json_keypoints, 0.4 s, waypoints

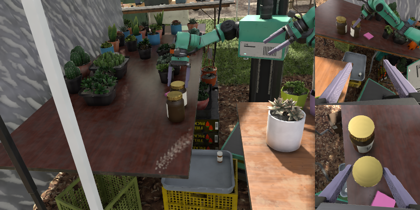R 570 -290 875, 46 7 -89, 14 -99 0, 80. L 333 81 1025, 20 -78 -59, -83 -46 33, 80. Camera 1686 333 1443, -73 -50 -47, -52 85 -10
{"right": {"points": [515.4, -298.0, 981.4, 563.2, -240.5, 875.1, 577.3, -339.5, 874.9]}, "left": {"points": [309.2, 175.1, 1096.4, 291.8, 58.4, 1041.7, 374.5, 104.1, 1009.2]}}

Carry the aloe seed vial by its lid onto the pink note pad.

{"right": {"points": [504.3, -280.0, 1023.8, 552.1, -222.3, 917.6, 566.5, -321.3, 917.4]}, "left": {"points": [308.9, 175.3, 1096.4, 291.5, 58.6, 1041.9, 374.3, 104.2, 1009.4]}}
